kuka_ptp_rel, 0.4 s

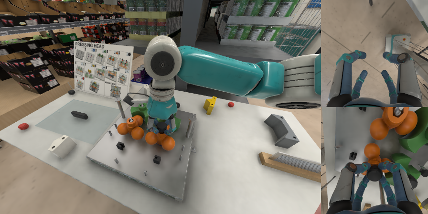R joints 32 26 -50 108 43 -104 137, 347 -130 941, -1 1 -100, 32 -95 -1, 30, tips 0 -21 123, 21 0 123, 0 23 123, -23 0 124. L joints 21 96 -49 132 -106 63 0, 271 421 1014, 1 0 -100, 67 -74 1, 54, tips 0 34 123, 33 0 123, 0 -34 123, -33 0 123. Torso joints 621. Base. Head -25 42. Camera 151 -36 1222, 67 -31 -67, -42 -91 0

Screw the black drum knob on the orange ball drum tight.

R: PTP_REL {A1 6.30, A2 4.69, A3 -7.71, A4 0.25, A5 6.73, A6 5.83, A7 -33.50}
R: GRIP(38.9)
R: SET_thumb({thumb_x 0.0, thumb_y -11.4, thumb_z 2.9})
R: SET_index({index_x 14.0, index_y 0.0, index_z 3.9})
R: SET_middle({middle_x 0.0, middle_y 13.9, middle_z 2.9})
R: SET_ring({ring_x -15.0, ring_y 0.0, ring_z 3.6})
L: PTP_REL {A1 -0.03, A2 0.12, A3 0.02, A4 0.18, A5 -0.03, A6 -0.04, A7 0.12}
L: GRIP(54.0)
